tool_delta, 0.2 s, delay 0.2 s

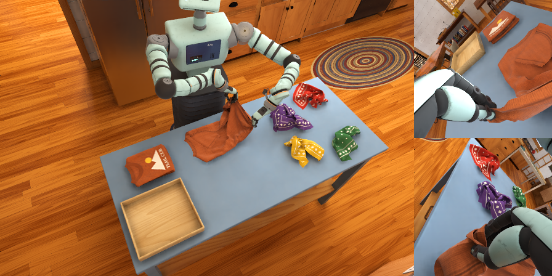R 159 1126 1024, 0 100 -9, 100 0 7, 0, tips 14 37 102, 18 48 105, 3 47 104. L 271 1096 841, -6 100 -5, 78 8 62, 0, tips 12 -36 105, 19 -42 106, 4 -38 104. Base. Camera 2098, 2 82 57, 100 -3 0

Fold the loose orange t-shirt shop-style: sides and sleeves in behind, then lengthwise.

R502505502500500498500t500511495i499490497m500497499 L498505502500500500501t503478490i496515493m501505498 B500500500
